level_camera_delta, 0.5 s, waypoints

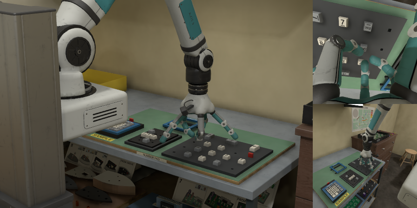R 125 576 1521, 0 100 1, -14 -1 99, 20, tips 0 -18 133, 112 -37 129, 10 15 133, -11 15 133, -113 -37 129. Base. Camera 640, 0 29 96, 100 0 0

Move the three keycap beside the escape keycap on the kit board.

R605500425499428499501t500501500i501500500m500500500r500500501l500500500 B500500500
